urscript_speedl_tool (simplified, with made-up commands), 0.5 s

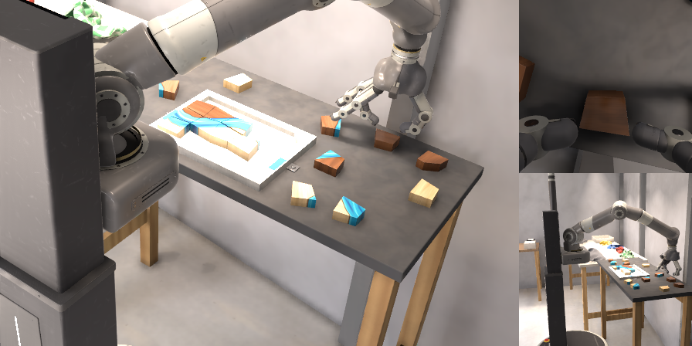R 371 873 1403, 0 100 1, -93 0 36, 48, tips 0 -37 158, 30 120 161, 0 34 160, -30 124 157. Base. Camera 926, 5 59 81, 100 -9 0

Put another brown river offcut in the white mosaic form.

speedl(in_tool([-0.001, -0.002, 0.010, 0.00, 0.03, 0.00]), a=5)
rq_move(175)
set_thumb([0.000, 0.000, 0.000])
set_index([0.000, 0.000, -0.001])
set_middle([0.000, 0.000, 0.000])
set_ring([0.000, 0.000, 0.000])
set_base([0.000, 0.000, 0.000])
